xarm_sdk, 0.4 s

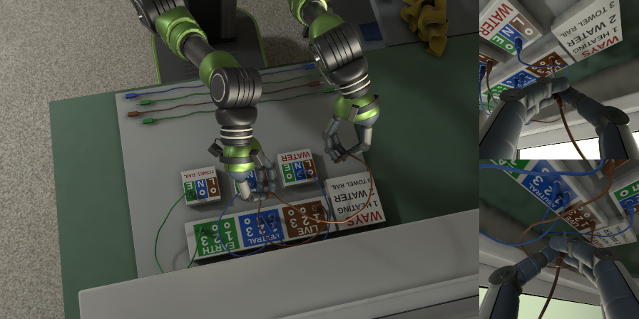R 753 0 192, 51 34 -79, -75 63 -21, 0, tips 0 -7 144, 12 -2 142, -12 11 146. L 699 190 175, 59 -22 -78, 58 78 22, 0, tips 0 8 145, 12 3 142, -12 -11 146. Base. Camera 899 -114 992, -27 9 -96, 20 98 4
right.set_servo_cartesian([753.1, -0.2, 192.0, -165.2, 35.1, -121.6])
right.set_gripper_position(0)
right.move_thumb(0.0, -7.5, 143.9)
right.move_index(11.5, -1.6, 142.1)
right.move_middle(-11.5, 11.2, 146.4)
left.set_servo_cartesian([699.0, 189.7, 174.7, 164.3, 35.8, 134.2])
left.set_gripper_position(0)
left.move_thumb(0.0, 8.1, 144.5)
left.move_index(11.5, 3.0, 142.2)
left.move_middle(-11.5, -10.9, 146.1)
base.move(0.0, 0.0, 0.0)

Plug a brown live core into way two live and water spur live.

right.set_servo_cartesian([781.6, 92.2, 169.6, -164.7, 35.1, -117.4])
right.move_thumb(0.0, 19.4, 127.2)
right.move_index(11.5, -17.7, 132.5)
right.move_middle(-11.5, -21.8, 125.8)
left.set_servo_cartesian([689.2, 159.7, 143.5, 163.8, 35.7, 131.6])
left.move_thumb(0.0, -3.9, 138.5)
left.move_index(11.5, 6.6, 140.2)
left.move_middle(-11.5, 9.8, 135.7)
base.move(-0.1, 0.0, 0.0)
